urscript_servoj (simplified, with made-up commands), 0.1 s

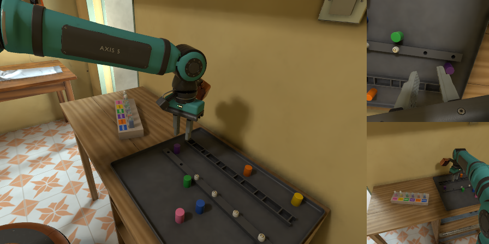R joints 20 6 99 0 76 -36, 670 -217 911, 0 1 -100, -28 96 1, 31. Camera 289 -605 1278, 60 61 -51, 73 -68 5
servoj([0.3444, 0.0964, 1.7202, 0.0060, 1.3258, -0.6256])
rq_move(183)

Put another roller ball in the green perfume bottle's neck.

servoj([0.4363, 0.1348, 1.7339, -0.0014, 1.2718, -0.7159])
